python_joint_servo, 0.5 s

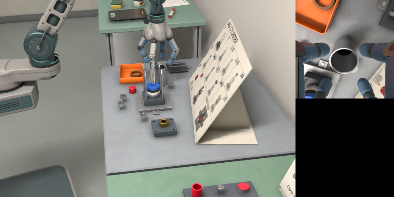R joints 17 1 27 83 0 70 22, 632 -179 108, 0 0 -100, 77 -63 0, 74, tips 0 -46 157, 46 0 157, 0 46 158, -46 0 158. Torso joints 525. Base. Camera 98 -1490 767, 30 81 -51, 93 -37 -4
arm.servo_j([0.292, 0.015, 0.476, 1.441, 0.004, 1.227, 0.377])
arm.gripper.move(0.074)
arm.move_thumb(0.000, -0.046, 0.157)
arm.move_index(0.046, 0.000, 0.157)
arm.move_middle(0.000, 0.046, 0.158)
arm.move_ring(-0.046, 0.000, 0.158)
torso.move(0.525)
base.move(0.000, 0.000, 0.000)

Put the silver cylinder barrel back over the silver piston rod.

arm.servo_j([0.289, 0.018, 0.498, 1.503, 0.003, 1.141, 0.379])
